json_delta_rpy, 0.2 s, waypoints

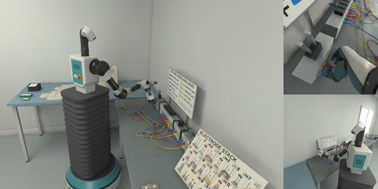R 562 -347 68, 52 2 -85, -56 -75 -36, 11, tips 17 28 106, 18 66 107, 6 43 74, -10 40 64, -22 40 58. Base. Camera -939 -1302 846, 75 56 -37, 61 -79 4

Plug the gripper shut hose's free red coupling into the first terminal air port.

{"arm": {"position": {"x": -25.6, "y": 9.1, "z": 10.8}, "rotation": {"roll": -1.9, "pitch": 0.9, "yaw": 13.7}, "thumb": {"thumb_x": 0.2, "thumb_y": -0.5, "thumb_z": 0.0}, "index": {"index_x": 0.0, "index_y": 0.3, "index_z": -0.1}, "middle": {"middle_x": -0.2, "middle_y": 0.0, "middle_z": 0.5}, "ring": {"ring_x": 0.0, "ring_y": 0.0, "ring_z": 1.1}, "little": {"little_x": 0.2, "little_y": 0.0, "little_z": 0.1}}, "base": {"forward": 0.1, "left": -0.1, "turn_left": 0.0}}
